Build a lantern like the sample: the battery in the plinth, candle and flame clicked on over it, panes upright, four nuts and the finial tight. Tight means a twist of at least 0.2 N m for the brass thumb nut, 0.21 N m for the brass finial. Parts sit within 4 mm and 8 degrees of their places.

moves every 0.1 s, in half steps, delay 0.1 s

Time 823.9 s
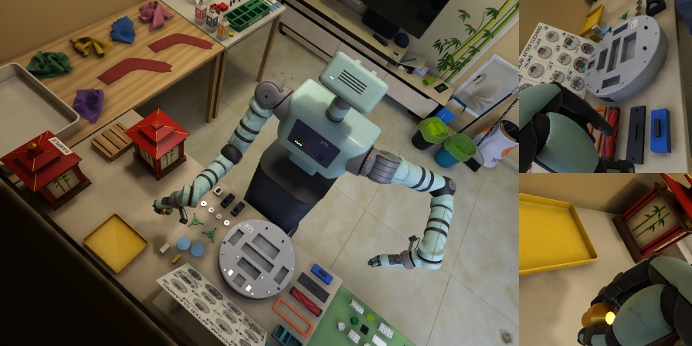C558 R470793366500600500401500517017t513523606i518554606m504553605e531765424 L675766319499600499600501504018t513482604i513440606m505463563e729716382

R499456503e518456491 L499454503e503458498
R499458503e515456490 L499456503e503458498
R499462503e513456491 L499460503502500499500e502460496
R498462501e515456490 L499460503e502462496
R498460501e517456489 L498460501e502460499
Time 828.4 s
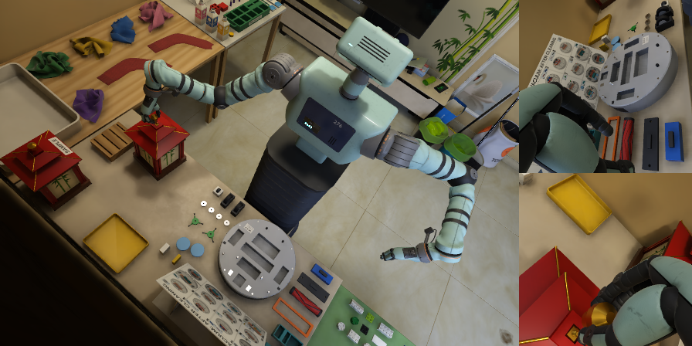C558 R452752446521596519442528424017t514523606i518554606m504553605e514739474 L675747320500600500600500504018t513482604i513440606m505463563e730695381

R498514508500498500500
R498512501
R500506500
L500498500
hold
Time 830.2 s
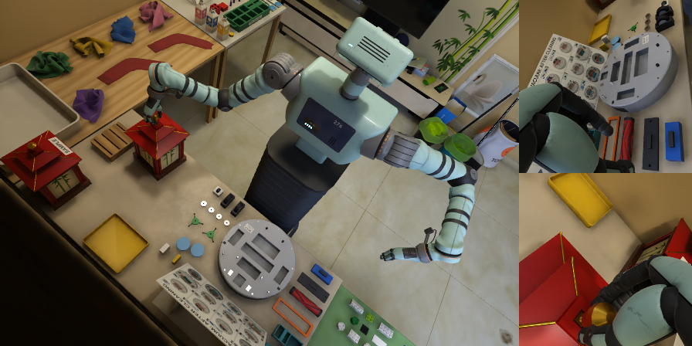C558 R453756448514597521441525424017t514523606i518554606m504553605e519743473 L675747319500600500600500504018t513482604i513440606m505463563e730695381

hold
hold
hold
R501500497
R501502497
R500502500
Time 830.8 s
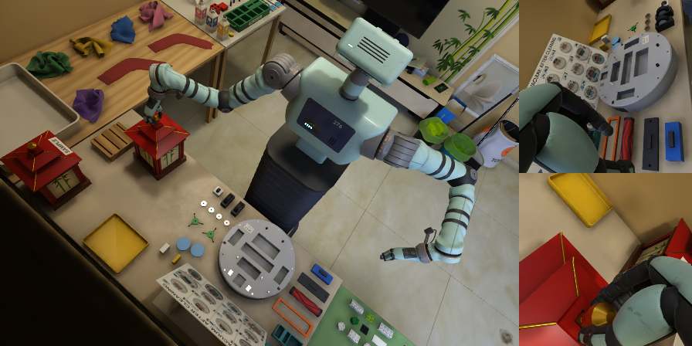C558 R453756448514597521441525424017t514523606i518554606m504553605e519743472 L675747319500600500600500504018t513482604i513440606m505463563e730695381

R500504500
R500506500
hold
hold
hold
R499500498
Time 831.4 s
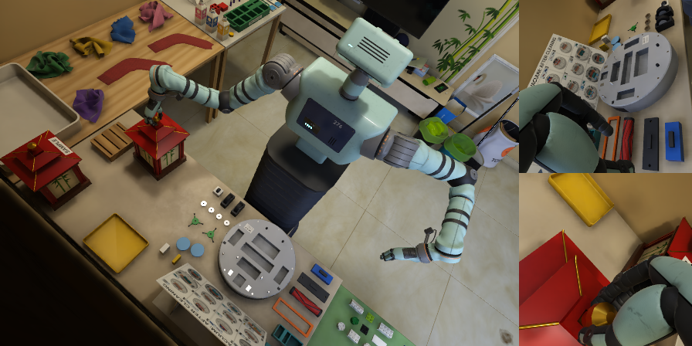C558 R453757448514597521441525424017t514523606i518554606m504553605e520743472 L675747319500600500600500504018t513482604i513440606m505463563e730695381

R499502498
hold
R498500501501504502500
R498500501501526502500
R497498499500550500500
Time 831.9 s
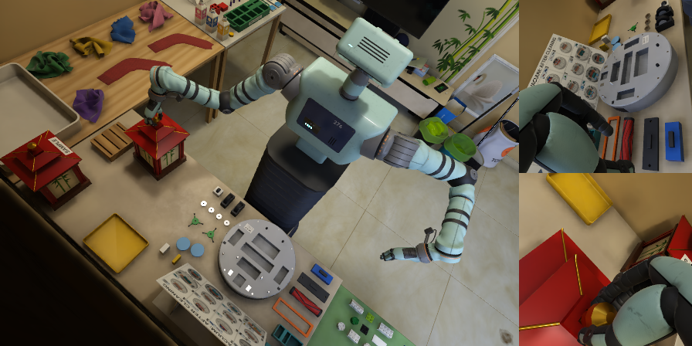C558 R453758448516597520434525429017t513523606i518554606m504553605e521744472 L675747319500600500600500504018t513482604i513440606m505463563e730695381

R497498499499562498500e514512477
R497498499500562500500
R497498499500562500500
R497498499500564500500
R497498499500564500500
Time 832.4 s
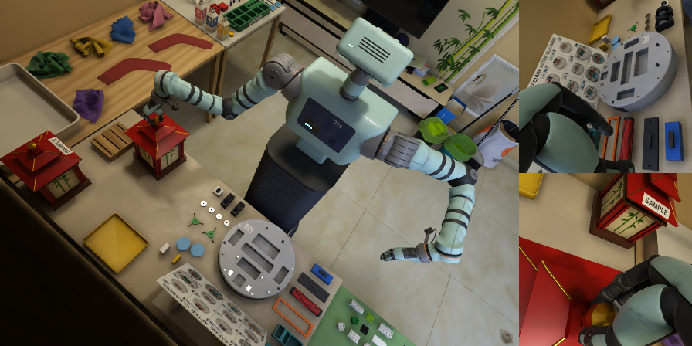C558 R452758447524597507406525479017t513523606i518553606m504553605e524747465 L675747319500600500600500504018t513482604i513440606m505463563e730695381

R497498499500562500500
R497498499502562499500
R497498499502562499500
R497498499500562500500
R497498499500562500500
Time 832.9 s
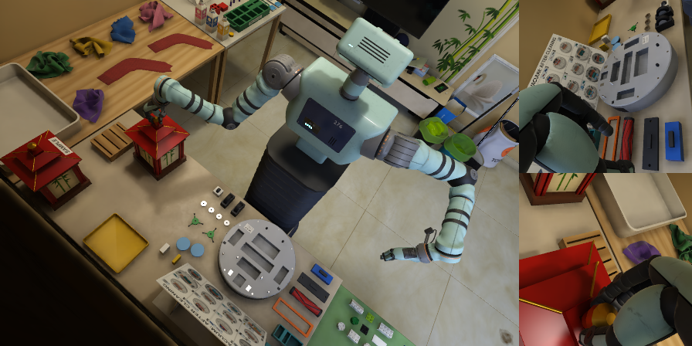C558 R452758447525597493408526531017t512523606i518553606m504553605e525747455 L675747319500600500600500504018t513482604i513440606m505463563e730695381

R497498499502562499500t500502498m500502500
R497498499502562499500m499503500
R498498501502564499500t501501497m499504500
R499498503500564500500t502504497m499503501e493482455
R499498503500562500500t502506498m500500501
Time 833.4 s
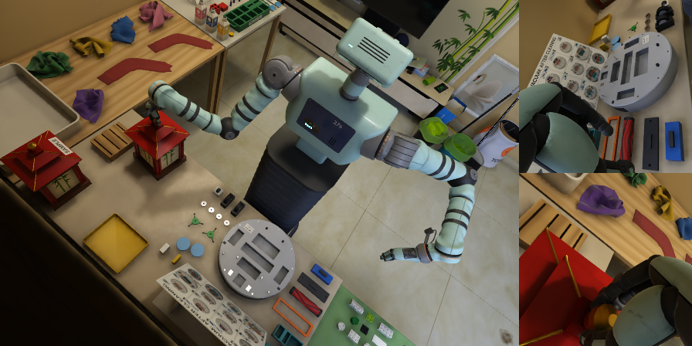C558 R452758447515597479447526581019t512523603i518552606m503557605e523744437 L675747319500600500600500504018t513482604i513440606m505463563e730695381

R499498503502558499500t502508499m500498500
R501498502502534499500
R501498502503510501500
Rm501495499
R502498503500500500500m502493498
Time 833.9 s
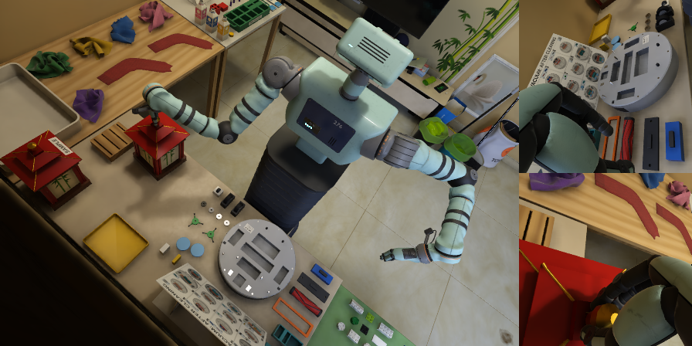C558 R451758447509597477471525593017t514525603i518552606m503557606e522740431 L674747319500600500600500504018t513482604i513440606m505463563e730695381

Rm502491497
Rt500504499m501493498
Rt500502500i500499500m499498500
Rt499500500i500501500m499501500
Rt499499500i500502500m499502500
Rt500499500i500502500m499503500
Rt500498500i500503500m499503500
Rt500494500i499507500m500506500
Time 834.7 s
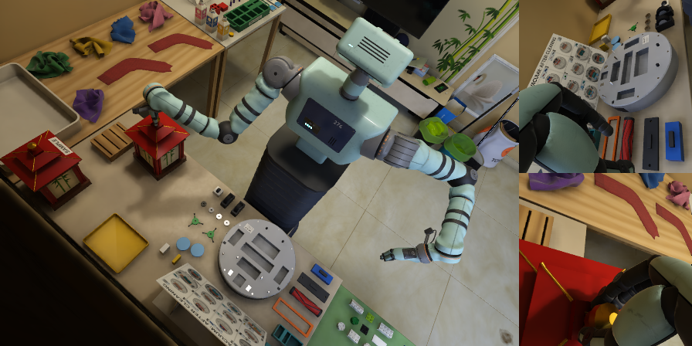C558 R452758447509597477471525592021t514523604i518554606m503558606e522741431 L675747319500600500600500504018t513482604i513440606m505463563e730695381

R498498501t499491500i500511499m501507499
Rt499493500i501509499m502505499
Ri502505500
hold
hold
